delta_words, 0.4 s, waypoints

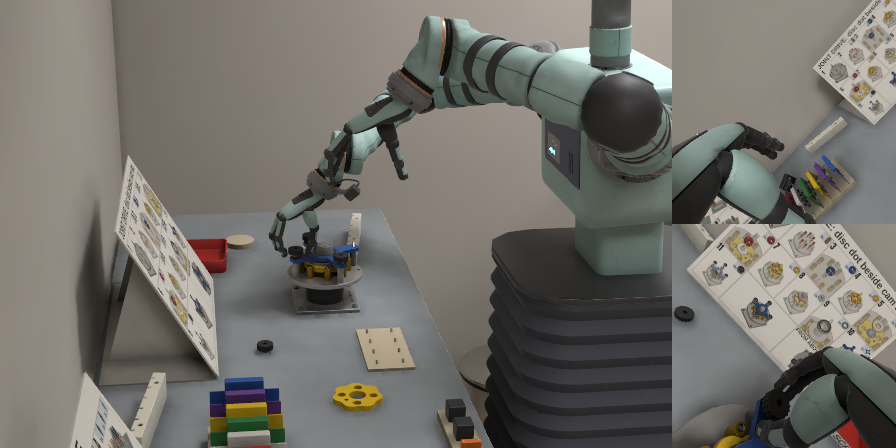R -70 743 1925, 2 100 -1, -99 2 -13, 33, tips 13 17 104, 18 62 106, 3 62 105. L 44 455 1466, 0 100 0, 99 0 11, 81, tips 13 10 103, 18 -89 104, 3 -90 105. Base. Camera 859, 0 34 94, 100 0 0

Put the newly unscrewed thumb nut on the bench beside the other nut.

R up 2 near 2 tipaway 1 cw 32 tipleft 1 open 1t500500500i500500500m500500500 L left 1 down 1 near 1
